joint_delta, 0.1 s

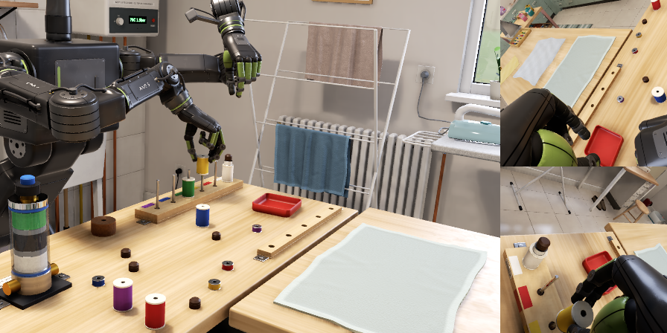R joints 83 9 -80 109 54 -79 59, 400 123 112, 0 2 -100, 76 65 1, 22, tips 14 26 124, 24 62 126, 6 65 125, -10 43 56, -22 42 51. L joints 90 46 -52 110 82 -95 33, 460 161 282, 0 0 -100, -88 47 0, 8, tips 15 -30 125, 16 -64 126, 6 -43 74, -10 -40 66, -21 -39 59. Torso joints 393. Base. Camera 1218 -1018 476, -49 83 -26, 85 53 6

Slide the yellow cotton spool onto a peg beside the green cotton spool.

R471503477500463519504485t502517495i498490496m500493497r500500500l501499501 L500500500500500500500501t500500500i500500500m500500500r500500500l500500499 B500500500
